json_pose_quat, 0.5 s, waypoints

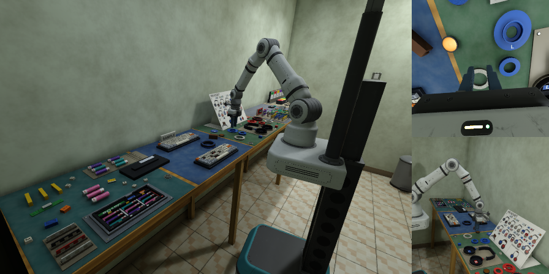R 506 -292 80, 0 1 -100, -27 -96 -1, 25. Base. Camera 35 1050 523, 43 -83 -36, -88 -47 3
{"arm": {"position": [0.506, -0.292, 0.080], "rotation": [0.006, -0.991, 0.134, 0.002], "gripper": 0.025}, "base": [0.000, 0.000, 0.000]}

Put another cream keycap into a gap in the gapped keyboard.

{"arm": {"position": [0.530, -0.498, 0.079], "rotation": [0.005, -0.988, 0.156, 0.002]}}
